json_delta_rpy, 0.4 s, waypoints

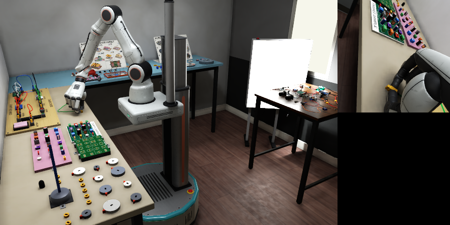R 415 -194 851, 11 -2 -99, 54 84 4, 0, tips 26 53 154, 27 77 157, 9 64 89, -14 60 80, -31 59 72. Base. Camera 621 1492 1516, -41 -82 -39, -89 45 -2

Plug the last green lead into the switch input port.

{"arm": {"position": {"x": 0.2, "y": -0.3, "z": -0.3}, "rotation": {"roll": 0.0, "pitch": 0.3, "yaw": 0.1}, "thumb": {"thumb_x": -0.9, "thumb_y": -2.9, "thumb_z": -0.9}, "index": {"index_x": 3.4, "index_y": 3.4, "index_z": -0.4}, "middle": {"middle_x": 0.0, "middle_y": 0.0, "middle_z": -0.1}, "ring": {"ring_x": -0.3, "ring_y": 0.4, "ring_z": -0.1}, "little": {"little_x": 0.6, "little_y": 0.0, "little_z": -0.2}}}
